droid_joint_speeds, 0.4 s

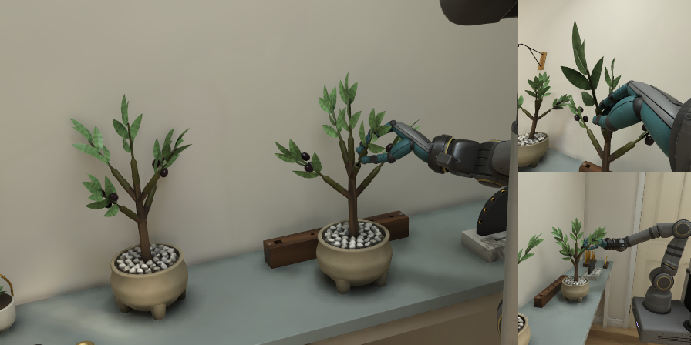R joints 3 -21 -19 136 107 57 -87, 440 41 274, 50 76 -42, 73 -11 67, 6, tips 13 29 105, 18 47 106, 4 48 106. Torso joints 383. Base. Camera -599 711 728, 85 -38 -36, -44 -90 -7

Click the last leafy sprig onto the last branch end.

[-0.01, 0.09, 0.00, -0.01, 0.07, 0.00, -0.09, 1.00, 0.000, 0.000, 0.000, 0.000, 0.000, 0.000, 0.000, 0.000, 0.000, 0.000, 0.000, 0.000, 0.000]
